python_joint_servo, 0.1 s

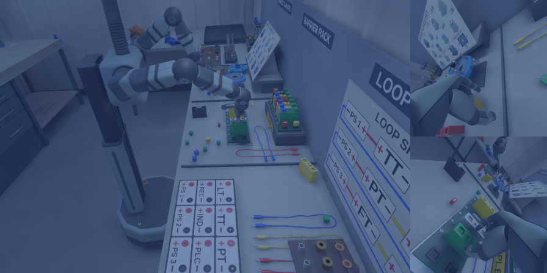R joints 113 25 27 74 -1 -43 -91, 571 -164 106, -2 -3 -100, 16 99 -3, 24, tips 12 14 104, 13 65 105, 5 37 56, -8 34 51. L joints 133 -10 1 117 19 11 43, 508 241 104, 0 0 -100, -83 -56 0, 33, tips 13 -8 105, 13 -71 105, 5 -36 63, -8 -34 56. Torso joints 787. Base. Camera 341 -1212 796, 4 80 -59, 99 -10 -7
right.servo_j([1.974, 0.435, 0.469, 1.297, -0.026, -0.751, -1.586])
right.gripper.move(0.024)
right.move_thumb(0.012, 0.014, 0.104)
right.move_index(0.013, 0.065, 0.105)
right.move_middle(0.005, 0.037, 0.056)
right.move_ring(-0.008, 0.034, 0.051)
left.servo_j([2.328, -0.176, 0.019, 2.036, 0.333, 0.198, 0.752])
left.gripper.move(0.033)
left.move_thumb(0.013, -0.008, 0.105)
left.move_index(0.013, -0.071, 0.105)
left.move_middle(0.005, -0.036, 0.063)
left.move_ring(-0.008, -0.034, 0.056)
torso.move(0.787)
base.move(0.000, 0.000, 0.000)

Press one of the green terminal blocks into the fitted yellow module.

right.servo_j([2.068, 0.481, 0.438, 1.473, -0.021, -0.681, -1.614])
right.gripper.move(0.036)
right.move_thumb(0.013, 0.005, 0.104)
right.move_index(0.013, 0.073, 0.105)
right.move_middle(0.005, 0.036, 0.061)
right.move_ring(-0.008, 0.034, 0.055)
left.servo_j([2.286, -0.188, 0.187, 1.929, 0.497, 0.108, 0.799])
left.move_thumb(0.013, -0.007, 0.105)
left.move_middle(0.005, -0.036, 0.062)
